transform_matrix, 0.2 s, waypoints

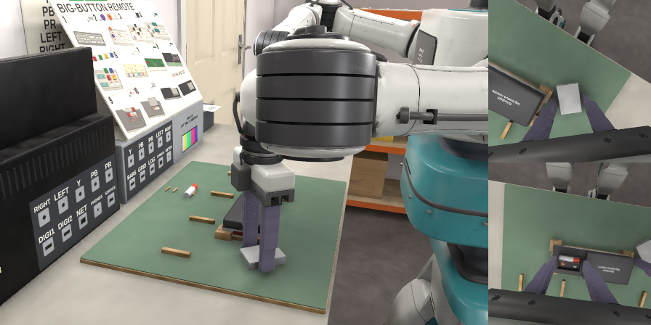R 399 -40 920, 1 1 -100, 3 100 1, 59. L 369 168 873, -1 0 -100, -59 81 1, 57. Base. Camera 257 773 1267, 21 -91 -36, -97 -24 3
right matrix: -1.000 0.028 0.006 0.399 0.028 1.000 0.006 -0.040 -0.005 0.006 -1.000 0.920; gripper: 0.059
left matrix: -0.808 -0.590 -0.005 0.369 -0.590 0.808 0.005 0.168 0.001 0.007 -1.000 0.873; gripper: 0.057
base: 0.000 0.000 0.000

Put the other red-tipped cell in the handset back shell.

right matrix: -1.000 0.029 0.003 0.422 0.029 1.000 0.005 -0.041 -0.003 0.005 -1.000 0.926
left matrix: -0.808 -0.590 -0.005 0.370 -0.590 0.808 0.005 0.168 0.002 0.007 -1.000 0.873
